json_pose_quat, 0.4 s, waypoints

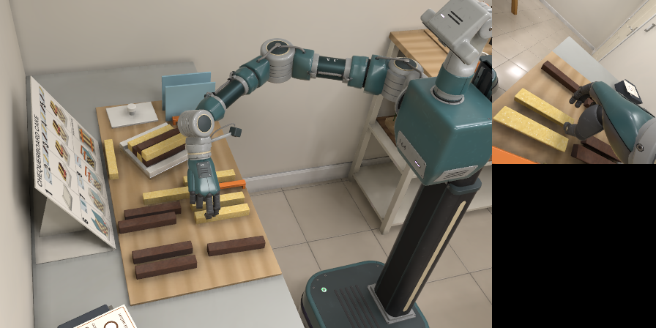R 614 -75 73, 0 0 -100, 2 100 0, 40, tips 15 19 124, 24 74 125, 6 74 125, -10 41 66, -21 39 60. Base. Camera 907 832 1128, -29 -67 -68, -95 31 10
{"arm": {"position": [0.614, -0.075, 0.073], "rotation": [0.000, 0.009, 1.000, -0.002], "gripper": 0.040, "thumb": [0.015, 0.019, 0.124], "index": [0.024, 0.074, 0.125], "middle": [0.006, 0.074, 0.125], "ring": [-0.010, 0.041, 0.066], "little": [-0.021, 0.039, 0.060]}, "base": [0.000, 0.000, 0.000]}

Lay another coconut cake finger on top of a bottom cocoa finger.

{"arm": {"position": [0.613, -0.075, 0.059], "rotation": [0.000, 0.004, 1.000, -0.003], "thumb": [0.015, 0.021, 0.124], "index": [0.024, 0.073, 0.125], "middle": [0.006, 0.073, 0.125], "little": [-0.021, 0.039, 0.059]}}
